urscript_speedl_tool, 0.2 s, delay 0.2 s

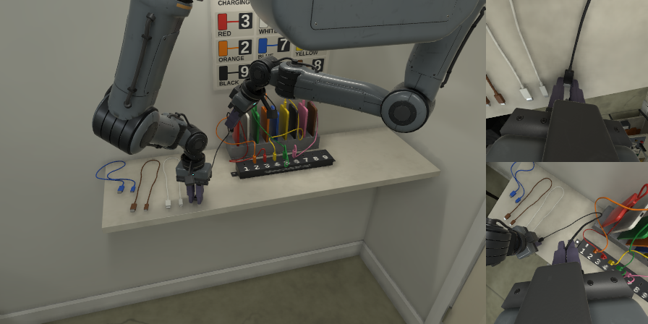R -28 521 988, -44 87 24, 49 0 87, 6. L -136 722 875, 0 100 0, 98 0 -20, 15. Base. Camera 1514, 1 56 83, 100 -1 0

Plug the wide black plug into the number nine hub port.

speedl(in_tool([0.000, 0.000, 0.000, 0.00, 0.00, 0.00]), a=5) # right
rq_move(255) # right
speedl(in_tool([0.000, 0.000, -0.025, 0.00, 0.00, 0.00]), a=5) # left
rq_move(255) # left
set_base([0.000, 0.000, 0.00])
